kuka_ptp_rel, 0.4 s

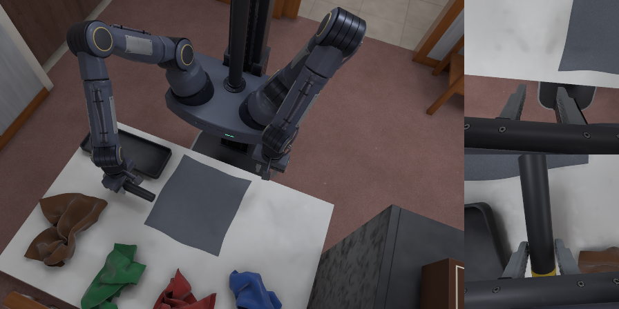R joints 4 44 7 96 -36 46 -59, 500 -197 863, 0 0 -100, 100 -6 0, 38. L joints -19 10 -24 137 -28 36 19, 291 238 922, 0 0 -100, 0 -100 0, 44. Torso joints 528. Base. Camera 798 261 1940, -45 -13 -88, -36 93 5

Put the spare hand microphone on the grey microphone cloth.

R: PTP_REL {A1 -8.69, A2 0.87, A3 -0.54, A4 4.79, A5 -0.86, A6 -2.32, A7 10.24}
R: GRIP(0.4)
